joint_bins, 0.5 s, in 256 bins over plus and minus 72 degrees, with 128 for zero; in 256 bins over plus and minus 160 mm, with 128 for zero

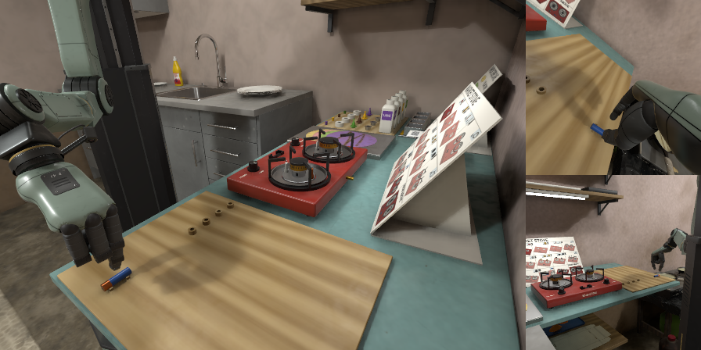R joints 2 8 93 25 -73 -43, 597 83 72, 1 1 -100, 77 64 1, 12, tips 20 34 149, 20 78 150, 8 53 89, -13 49 79. Torso joints 755. Base. Camera 1005 258 373, -88 21 -43, 26 97 -4

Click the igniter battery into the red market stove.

129 128 117 131 137 121 28 128 128 128 128 128 128 128 128 128 128 128 128 128 128 128 128
